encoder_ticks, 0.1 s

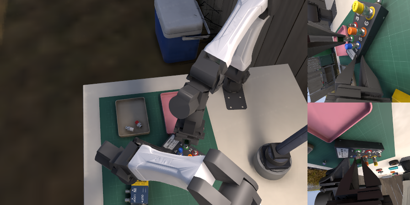R joints 49 -7 126 32 79 -20, 251 -55 883, 16 47 -87, -95 32 -1, 13. L joints 35 39 88 48 40 7, 305 -34 854, -39 -67 -63, 32 55 -77, 15. Camera 364 369 1719, -2 -56 -83, -100 4 0
2605,1972,3485,2415,2950,1821,13,2443,2487,3044,2596,2498,2133,15

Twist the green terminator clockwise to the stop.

2573,2011,3440,2488,2841,1587,11,2443,2487,3044,2596,2498,2133,15
